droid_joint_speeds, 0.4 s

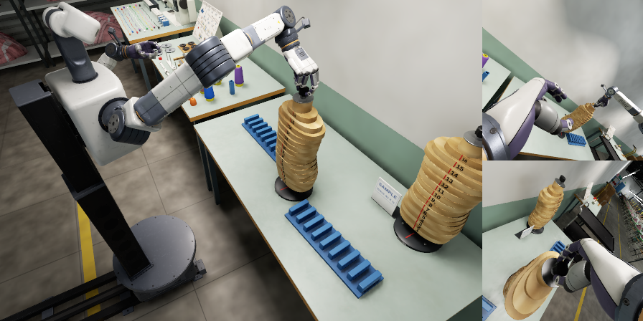R joints -40 142 37 72 95 -98 104, 588 -460 492, 0 0 -100, -1 -100 0, 26, tips 15 26 124, 24 67 125, 6 68 125, -10 43 56, -22 42 51. L joints -14 48 36 130 123 -50 43, 396 252 476, 0 -100 1, -100 0 -8, 44, tips 15 -17 125, 23 -76 126, 6 -77 125, -10 -40 66, -21 -39 59. Torso joints 685. Base. Camera -110 -998 998, 44 58 -69, 76 -65 -6

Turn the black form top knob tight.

[-0.11, 0.12, -0.02, -0.23, 0.12, -0.17, 0.20, 0.88, 0.000, 0.000, 0.000, 0.000, 0.000, 0.000, 0.000, 0.000, 0.000, 0.000, 0.000, 0.000, 0.000, 0.000, 0.000, 0.00, 0.00, 0.00, 0.00, 0.00, 0.00, 0.00, 0.54, 0.000, 0.000, 0.000, 0.000, 0.000, 0.000, 0.000, 0.000, 0.000, 0.000, 0.000, 0.000, 0.000, 0.000, 0.000, 0.000, 0.000, 0.000, 0.000]
